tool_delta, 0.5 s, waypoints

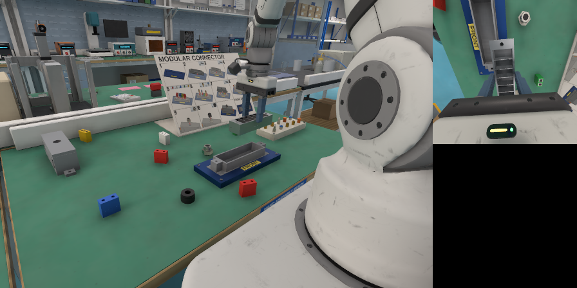R 118 225 696, 0 100 1, -67 -1 74, 44. Base. Camera 346, 2 42 91, 100 -4 0

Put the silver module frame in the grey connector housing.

R584460519501501499490 B500500500
